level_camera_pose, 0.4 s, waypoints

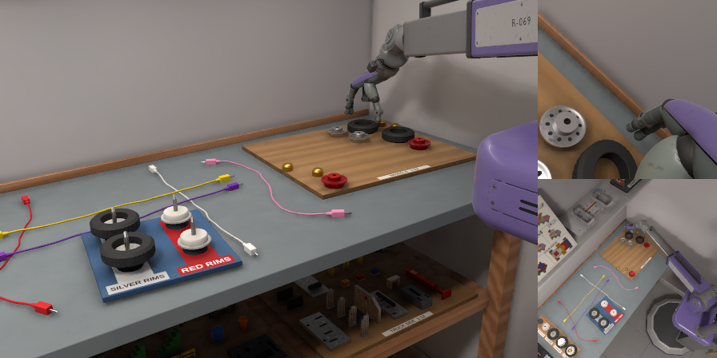R 240 389 1423, 0 100 -1, -58 0 81, 93, tips 15 -7 122, 24 101 120, 7 102 123, -8 31 78, -19 32 70. Base. Camera 447, -1 37 93, 100 3 0
R560597606500600499442500581093t500500500i500500500m500500500r500500500l500500500 B500500500

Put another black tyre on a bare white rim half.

R560598606500600500442500581093r500500499
